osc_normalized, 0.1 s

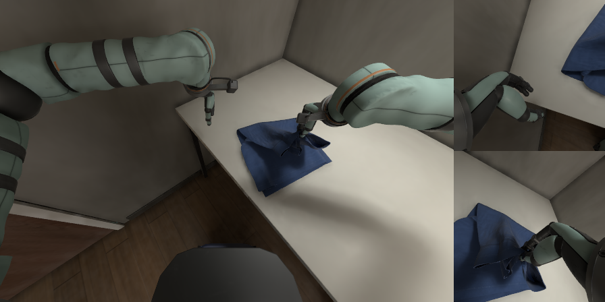R 490 -211 900, -6 2 -100, 99 -14 -6, 0, tips 11 29 105, 18 41 105, 2 41 105. L 549 51 898, -26 0 -97, -97 0 26, 42, tips 13 -12 104, 18 -66 105, 3 -67 105. Base. Head 0 42. Camera 214 -1 1231, 53 0 -84, 0 -100 0

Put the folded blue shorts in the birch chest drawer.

[-0.024, -0.016, -0.025, 0.003, -0.014, 0.000, 1.00, 0.000, 0.000, 0.000, 0.000, 0.000, 0.000, 0.000, 0.000, 0.000, 0.000, 0.000, 0.000, 0.000, 0.000, 0.000, -0.04, 0.000, 0.000, 0.000, 0.000, 0.000, 0.000, 0.000, 0.000, 0.000, 0.000, 0.000, 0.000, 0.000, 0.000]
